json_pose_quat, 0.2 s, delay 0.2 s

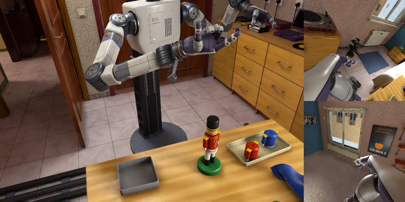R 705 -186 520, 60 -10 79, 48 84 -26, 96, tips 15 -12 123, 24 105 124, 6 106 125, -10 40 67, -21 39 60. L 435 431 368, 69 -49 -54, -49 -86 15, 96, tips 15 12 123, 24 -105 124, 6 -106 125, -10 -40 66, -21 -39 59. Base. Camera 1171 -679 697, -74 41 -53, 52 85 -7
{"right": {"position": [0.705, -0.186, 0.520], "rotation": [0.904, -0.046, 0.318, -0.282], "gripper": 0.096, "thumb": [0.015, -0.012, 0.123], "index": [0.024, 0.105, 0.124], "middle": [0.006, 0.106, 0.125], "ring": [-0.010, 0.040, 0.067], "little": [-0.021, 0.039, 0.060]}, "left": {"position": [0.435, 0.431, 0.368], "rotation": [0.188, 0.856, -0.192, 0.442], "gripper": 0.096, "thumb": [0.015, 0.012, 0.123], "index": [0.024, -0.105, 0.124], "middle": [0.006, -0.106, 0.125], "ring": [-0.010, -0.040, 0.066], "little": [-0.021, -0.039, 0.059]}, "base": [0.000, 0.000, 0.000]}

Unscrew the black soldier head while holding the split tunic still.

{"right": {"position": [0.780, -0.218, 0.491], "rotation": [0.736, 0.342, 0.579, -0.079], "index": [0.024, 0.106, 0.124], "middle": [0.005, 0.106, 0.125], "ring": [-0.010, 0.040, 0.066]}, "left": {"index": [0.024, -0.106, 0.124], "middle": [0.005, -0.106, 0.125], "ring": [-0.010, -0.040, 0.067], "little": [-0.021, -0.039, 0.060]}}
